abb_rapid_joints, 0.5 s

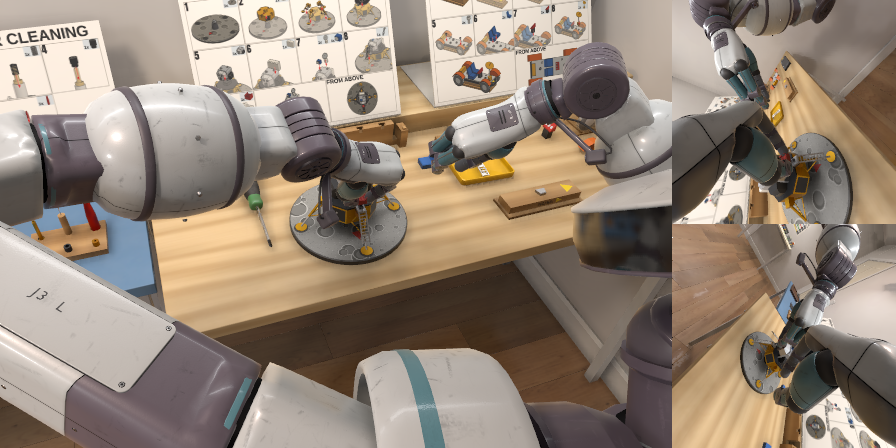R joints 91 30 -38 119 76 -80 -42, 678 28 953, 47 20 -86, -23 97 10, 9, tips 22 37 153, 23 80 155, 9 54 93. L joints -12 116 46 132 73 -31 0, 648 178 912, 43 7 -90, -34 94 -8, 0, tips 21 -44 153, 24 -74 154, 9 -55 78. Torso joints 281. Camera -41 280 1523, 71 -6 -70, -6 -100 3
T_ROB_R: MoveAbsJ [90.6,29.8,-37.7,119.0,76.4,-79.6,-42.5], vmax, fine, tool0;
T_ROB_R: g_MoveTo 9.3;
T_ROB_R: Set_thumb [21.8,37.2,153.0];
T_ROB_R: Set_index [23.3,79.5,155.3];
T_ROB_R: Set_middle [8.8,54.3,92.9];
T_ROB_L: MoveAbsJ [-12.1,116.0,45.6,132.4,73.1,-30.5,-0.4], vmax, fine, tool0;
T_ROB_L: g_MoveTo 0.4;
T_ROB_L: Set_thumb [20.7,-43.8,152.8];
T_ROB_L: Set_index [24.0,-73.8,154.2];
T_ROB_L: Set_middle [8.5,-55.4,78.4];
Set_torso [280.7];

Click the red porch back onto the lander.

T_ROB_R: Set_thumb [21.6,37.4,153.0];
T_ROB_R: Set_middle [8.8,54.5,92.7];
T_ROB_L: MoveAbsJ [-13.2,116.2,45.5,132.2,71.1,-29.7,0.6], vmax, fine, tool0;
T_ROB_L: g_MoveTo 0.0;
T_ROB_L: Set_thumb [23.6,-63.6,145.9];
T_ROB_L: Set_index [26.9,-54.2,147.1];
T_ROB_L: Set_middle [8.5,-55.4,79.3];
